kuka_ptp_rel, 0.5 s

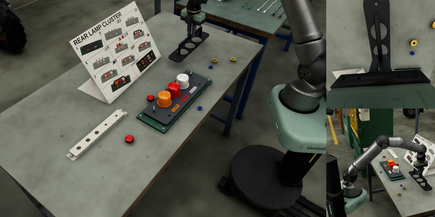R joints 58 39 32 84 -22 63 99, 506 -349 116, 0 0 -100, -86 51 0, 11. Torso joints 461. Base. Camera 566 834 810, 5 -69 -73, -100 -7 1

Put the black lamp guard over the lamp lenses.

PTP_REL {A1 -5.02, A2 -6.78, A3 4.06, A4 5.22, A5 1.75, A6 1.84, A7 9.58}
GRIP(6.7)
